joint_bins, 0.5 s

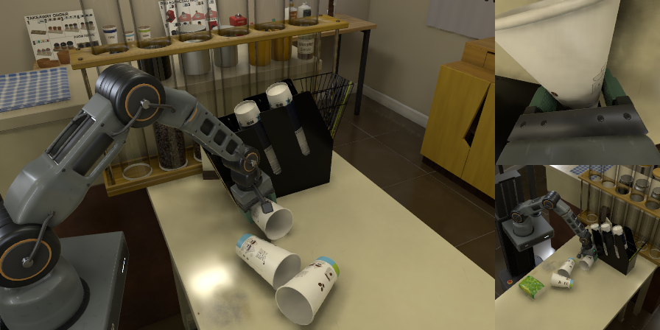R joints -33 47 93 -6 24 -77, 521 295 887, 25 12 -96, -87 -41 -28, 72. Torso joints 550. Base. Camera 394 -539 1567, 10 84 -54, 99 -14 -3

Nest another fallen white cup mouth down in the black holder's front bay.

128 128 128 128 128 128 181 128 128 128 128
